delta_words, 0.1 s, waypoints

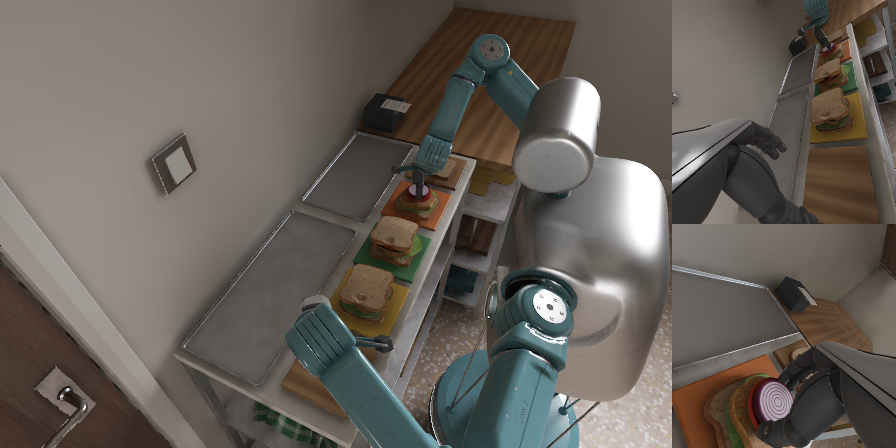R 197 799 916, 1 100 -1, 10 1 99, 53, tips 15 13 124, 21 82 126, 4 81 126. L -50 671 378, 0 100 0, 24 0 -97, 84, tips 15 3 124, 21 -96 125, 4 -96 125. Base. Camera 864, -3 71 70, 100 4 0

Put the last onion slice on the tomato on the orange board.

R right 7 up 21 away 16 open 6t500496500i500501500m500504500 L right 0 cw 1 close 1t500500500i500500500m500500500
